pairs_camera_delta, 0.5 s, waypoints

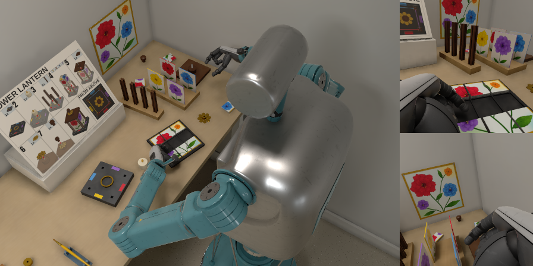R 45 -265 1548, -72 61 33, -37 -74 57, 39, tips 15 10 124, 15 84 126, 7 43 74. L -110 82 1498, 54 5 84, 65 60 -46, 38, tips 15 -10 125, 15 -83 126, 6 -44 74. Base. Camera 1279, -2 -60 -80

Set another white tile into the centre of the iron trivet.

R: position x=+23 y=+10 z=+11 rotation rx=+1.9 ry=+9.3 rz=+4.7 grip=+1 thumb thumb_x=+0 thumb_y=+0 thumb_z=+0 index index_x=+0 index_y=+0 index_z=+0 middle middle_x=+0 middle_y=+0 middle_z=+0 | L: position x=-46 y=+11 z=-83 rotation rx=+0.7 ry=-4.7 rz=-7.9 grip=+1 thumb thumb_x=-1 thumb_y=+0 thumb_z=+0 index index_x=+0 index_y=+0 index_z=+0 middle middle_x=+0 middle_y=+0 middle_z=+1 | base forward=+0 left=+0 turn_left=+0.0
